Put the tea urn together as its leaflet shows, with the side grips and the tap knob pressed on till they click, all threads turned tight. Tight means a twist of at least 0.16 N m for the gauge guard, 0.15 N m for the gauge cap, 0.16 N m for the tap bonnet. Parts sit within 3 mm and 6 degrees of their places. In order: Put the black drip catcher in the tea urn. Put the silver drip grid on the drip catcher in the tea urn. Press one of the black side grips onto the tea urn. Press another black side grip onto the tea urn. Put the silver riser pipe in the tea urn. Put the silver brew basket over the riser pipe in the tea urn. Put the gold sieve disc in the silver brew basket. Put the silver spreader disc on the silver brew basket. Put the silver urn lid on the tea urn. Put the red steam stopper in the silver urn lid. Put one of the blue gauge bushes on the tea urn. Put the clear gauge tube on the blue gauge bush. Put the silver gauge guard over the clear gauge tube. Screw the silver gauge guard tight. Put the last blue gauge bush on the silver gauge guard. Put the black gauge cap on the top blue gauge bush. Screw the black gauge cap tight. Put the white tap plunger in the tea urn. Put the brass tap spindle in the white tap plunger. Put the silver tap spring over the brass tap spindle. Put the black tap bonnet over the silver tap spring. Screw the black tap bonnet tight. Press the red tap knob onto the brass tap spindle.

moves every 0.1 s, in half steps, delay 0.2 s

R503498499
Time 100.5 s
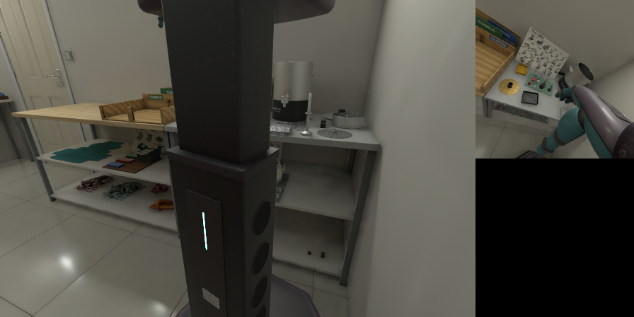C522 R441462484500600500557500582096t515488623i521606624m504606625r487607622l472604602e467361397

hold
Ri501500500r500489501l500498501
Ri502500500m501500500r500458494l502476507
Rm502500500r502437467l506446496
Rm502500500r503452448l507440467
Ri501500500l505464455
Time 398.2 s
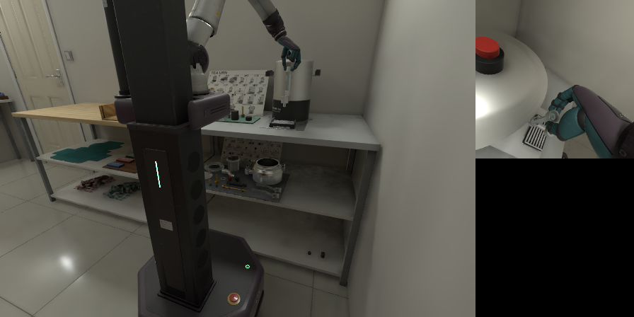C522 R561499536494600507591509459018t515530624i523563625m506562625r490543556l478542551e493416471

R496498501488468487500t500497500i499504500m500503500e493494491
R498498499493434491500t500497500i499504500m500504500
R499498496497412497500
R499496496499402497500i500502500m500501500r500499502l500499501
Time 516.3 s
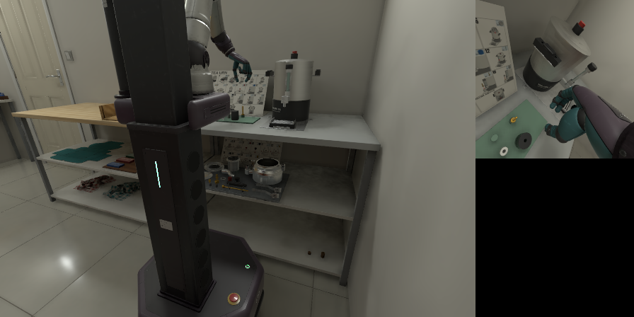C522 R504514561500600500600500493031t515524625i523570625m506570626r490540566l479539559e474417483

R447596519502452501500
R447596519502450501500e497526539
R447596518502452501500
R449592518499454502500
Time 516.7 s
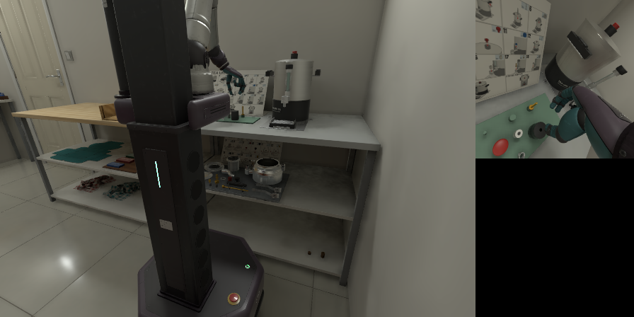C522 R495530565500600500598500520031t515524625i523570625m506570626r490540566l479539559e472420489

R454586516499458502500
R469572510500470500500
R483556505
R496534501502494501500
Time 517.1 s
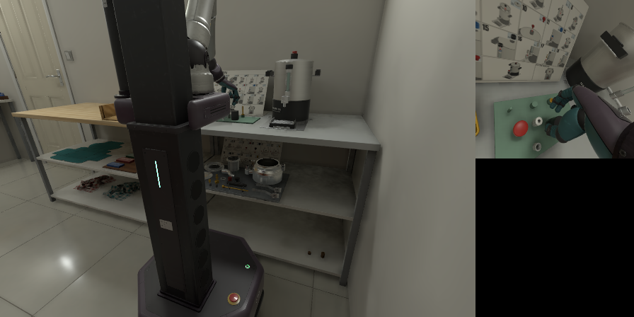C522 R487545568500600499590500544031t515524625i523570625m506570626r490540566l479539559e471425496

hold
hold
hold
hold
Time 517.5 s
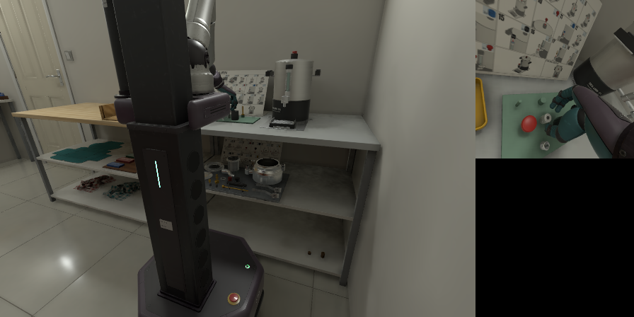C522 R485551569500600500588500548031t515524625i523570625m506570626r490540566l479539559e470428500

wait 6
R501508496
R501518496t500508500i500496500m500495500
R501526496
R501524498t500507499i500496500m500494499
R501518498t500506499i500496500m500494499
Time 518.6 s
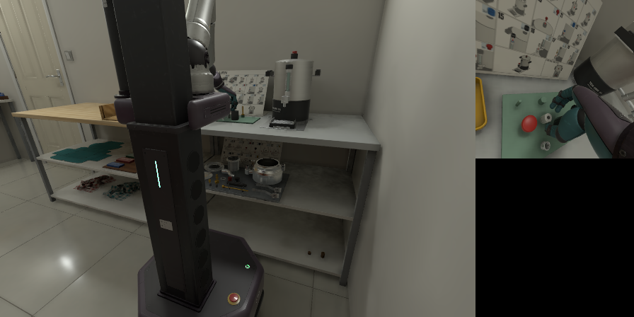C522 R485552568500600500588500548029t515525625i523569625m506569626r490540566l479539559e470429501

Rt500505500i500496500m500495500
Ri500496500m500496500
Rt500498500i501500500m500496500
Rt501504498i500499499m500499499
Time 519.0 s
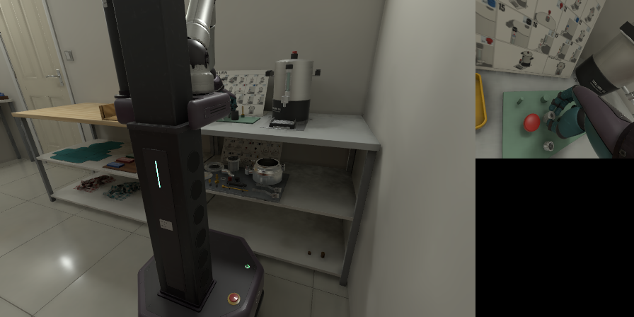C522 R485556568500600500588500548014t515534624i523564625m506561625r490540566l479539559e469431503

Rt501510497i499497499m500499499r500500498l500500498
Rt501511497i499496499m500498499r500500497l501500497
Rm500497499r500500497
Ri499494498m500496498r500500497l501501497
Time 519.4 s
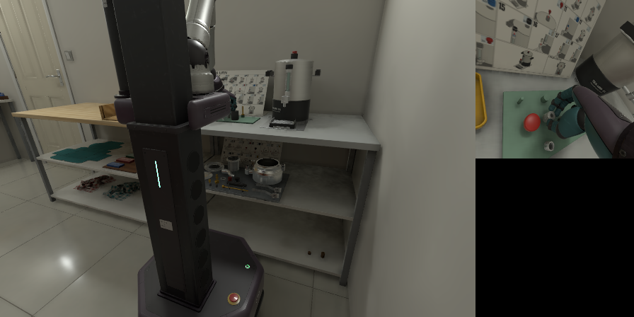C522 R485556568500600500588500548012t515535624i524563625m506560625r490540566l479539559e469431503

Rr500500497
Rr500500497l500500498
Rt501509497r500500497l500500498
R501488498l500500498
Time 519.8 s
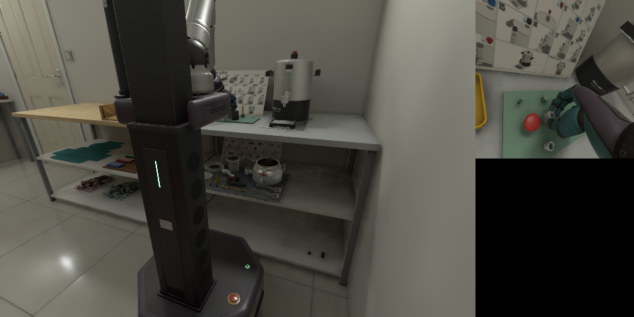C522 R485556568500600500588500548011t515535624i523563625m506560625r490540561l479540555e469431503

R501468496t501510497r500501497l500501498
R496440488l500501498e509466463
R486410472500504500500e507446439
R477390456500508500500r499501499l500501499e501434418
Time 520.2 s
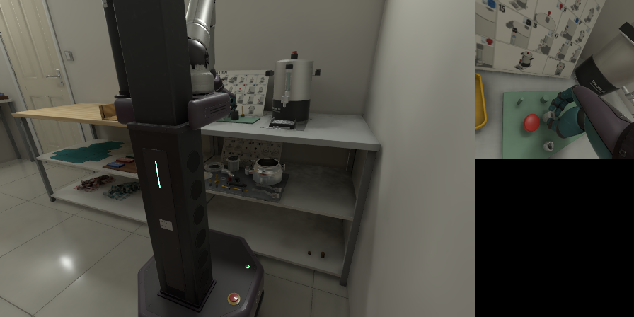C522 R485554568500600500588500548011t515535624i523563625m506560624r490540558l479540553e469430502

R471378443500510500500
R476376435500512500500
R492376427500514500500r500502499
R519388422500514500500
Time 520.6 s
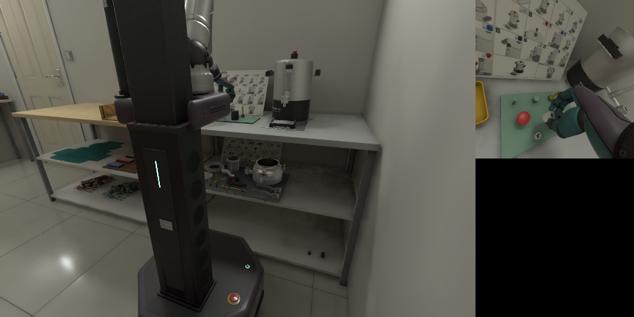C522 R482538563500600500589500545011t515535624i523563625m506560624r490541556l478542551e469420490

R554406419500516500500
R587432420498516499500
R612456427498514499500
R627476434499514502500
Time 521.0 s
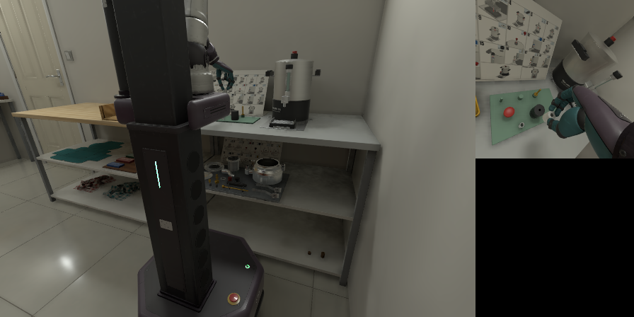C522 R484520551500600501592499538011t515535624i523563625m506560624r490543556l478542551e468410471

R634488439500512500500
R636494439500512500500
R637498442500512500500
R637498442500512500500
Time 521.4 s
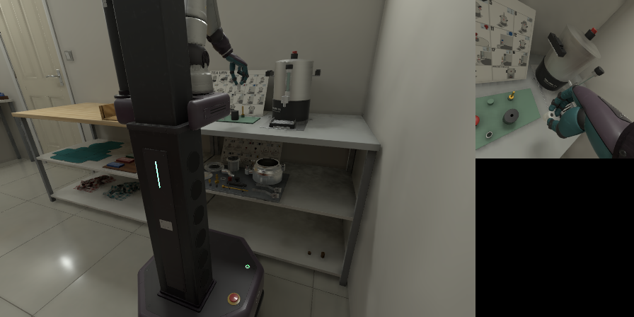C522 R503514541500600500595500531011t515536624i523563625m506560624r490543556l478542551e469407461

R637498442501512498500
R637498442501512498500
R637498442501512498500
R632502444501512498500t500509497i500494499e542508508
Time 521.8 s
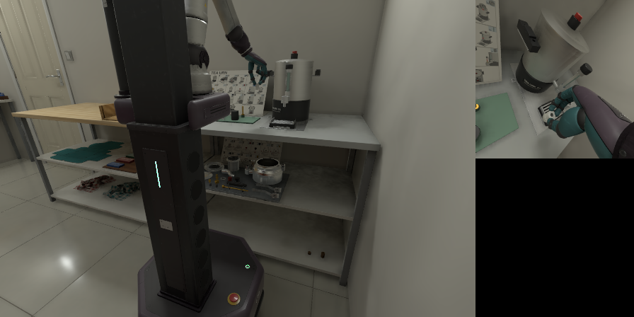C522 R525514532500600500597500524011t515536624i523563625m506560624r490543556l478542551e472407458

R624506448501512498500
R597516458
R562526473
R528528486500502500500
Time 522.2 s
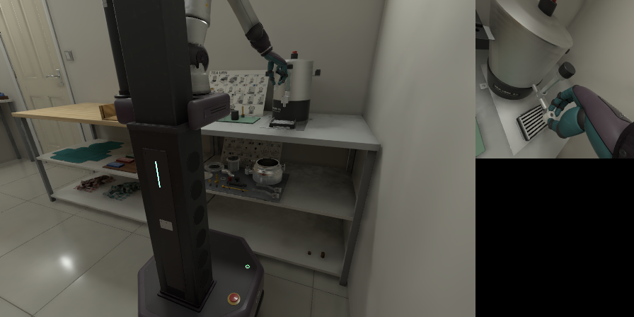C522 R547515523500600500598500518011t514536624i524563625m506560625r490543556l478542551e478408460

R508520494
hold
hold
hold
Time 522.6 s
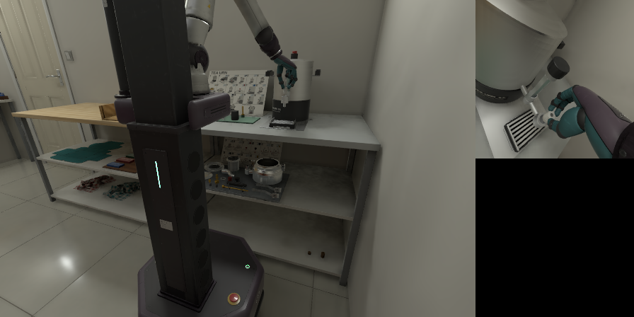C522 R555519520500600500599500516011t514536624i524563625m506560625r490543556l478542551e482410463

hold
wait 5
Rt502509497m500496499
hold
hold
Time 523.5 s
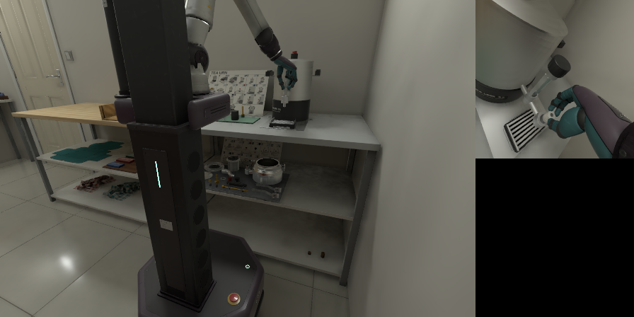C522 R555519520500600500599500516011t514536624i524563625m506560625r490543556l478542551e483410463

R499500497503500497500
R497500497506500494500
R495500496506500494500
R495500496506500494500
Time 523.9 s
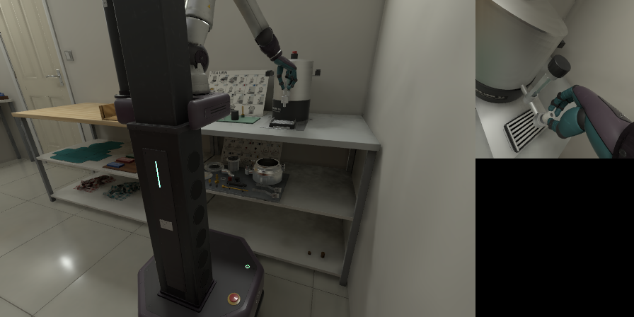C522 R555519520501600501599499516011t514536624i524563625m506560625r490543556l478542551e482410463

hold
hold
hold
hold
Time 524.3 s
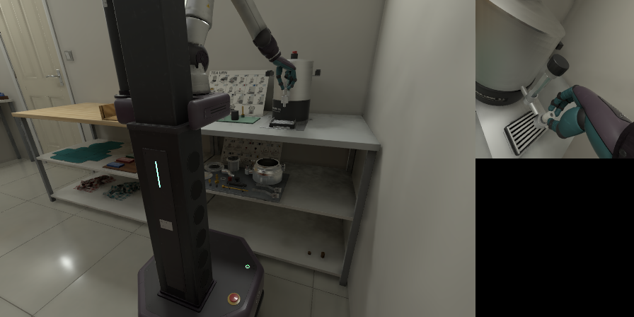C522 R554520520504600504599495516011t514536624i524563625m506560625r490543556l478542551e481410463

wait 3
R501504498499500497500
R501508498497502497500
R498512499t502509498i498494498
R498512499
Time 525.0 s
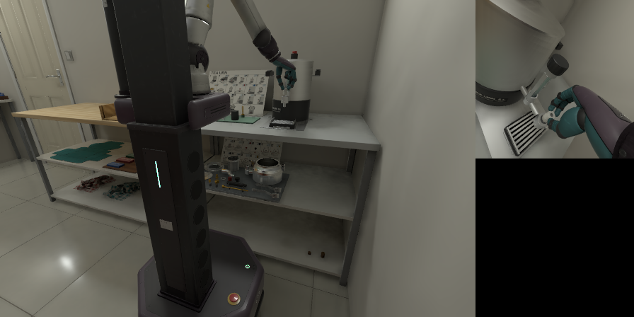C522 R555520520505600504599495516011t514536624i524563625m506560625r490543556l478542551e480410464

hold
hold
R501502498
hold
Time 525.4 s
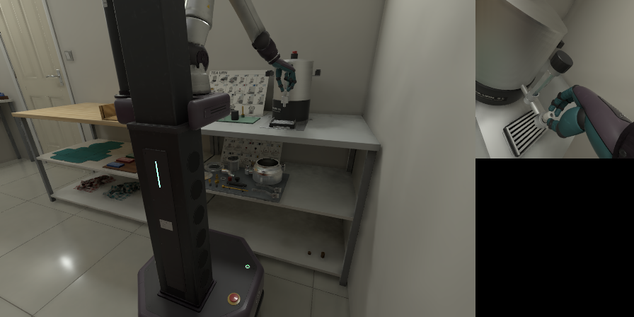C522 R555522520506600503599494515011t515535624i523562625m506559625r490543556l478542551e481410466

hold
hold
R499508497
R499518497
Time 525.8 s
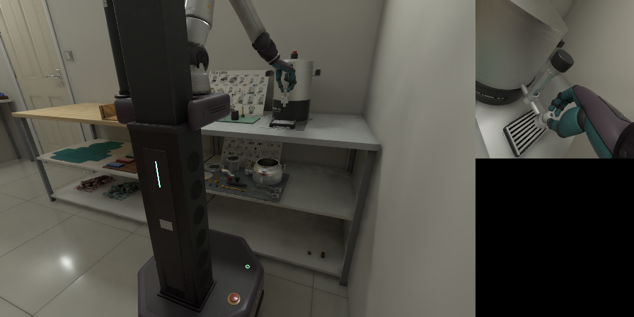C522 R555522520506600503599494515011t515535624i523563625m506559625r490543556l478542551e481410466

R499524497
R499522497
hold
hold
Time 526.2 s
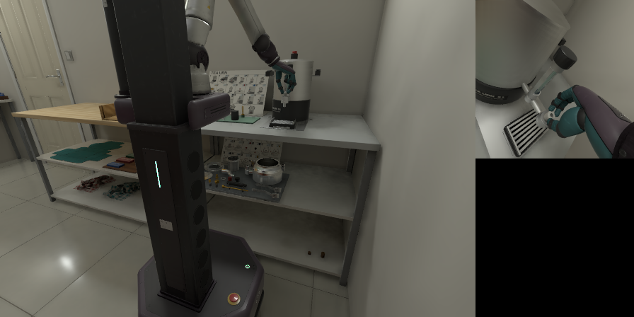C522 R554525520506600503599494515011t515535624i523563625m506559625r490543556l478542551e481411468

hold
hold
hold
hold
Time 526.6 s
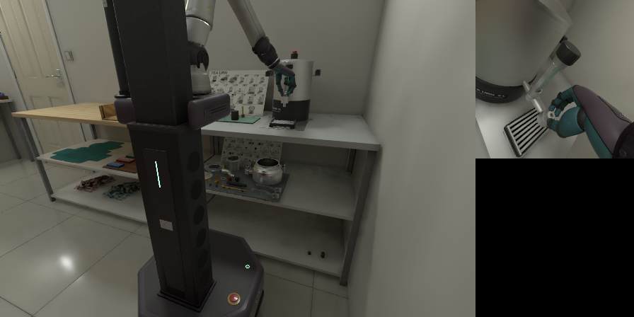C522 R555526520506600503599494515011t515535624i523563625m506559625r490543556l478542551e482412469

hold
R501500498t500505498i500497499m500499499
Rt500499500i500499500m500499500
Rt500498500i500502500m500502500
Rt500496500i500504500m500504500
Rt500490500i500510500m500510500r500499502l500499501
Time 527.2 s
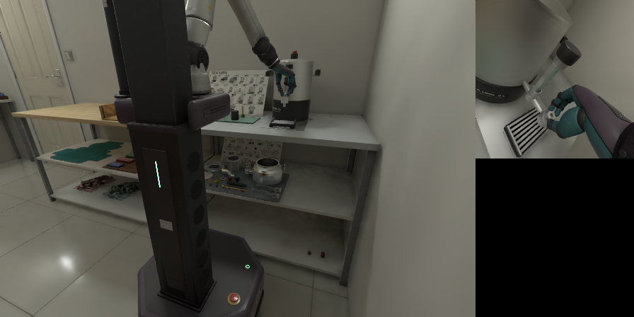C522 R555526520506600503599494515013t515534624i524563625m506560625r490543556l478542551e482412469

Ri500507500r500496503l501497503
Ri500502500r500499505l501498505
Rr500499503l500499503
R499492497r500501505l500500502
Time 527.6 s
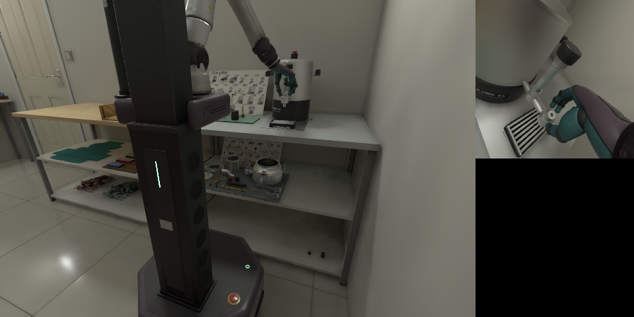C522 R555526520506600503599494515031t515525624i524572625m506569625r490540558l479539553e482412469

R499482497l500500502
R499474497
R501470498r500500502l501500502
R501476498
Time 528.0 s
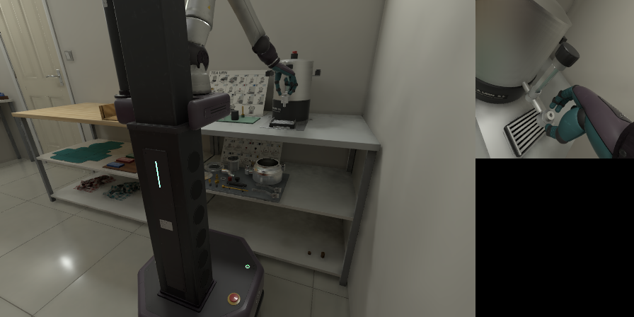C522 R555525520506600503599494515032t515523624i524570625m506570625r490541564l478539557e482411468

R501484498l500500502
Rr500499501
Rl500500501
hold
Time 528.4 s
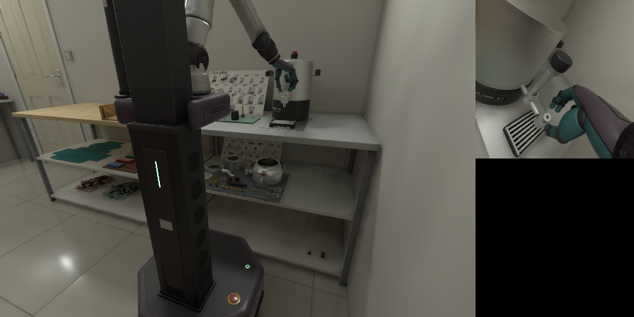C522 R555521520506600503599494515032t515523624i524570625m506570625r490541565l478539559e481410466

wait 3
Rt500499500i500502500m500499500
Rt500492501i499510502m499492496
Rt500479502i496523502m499481479
Rt500471499i494527499m500476461
Rt500474497i494523496m501485460
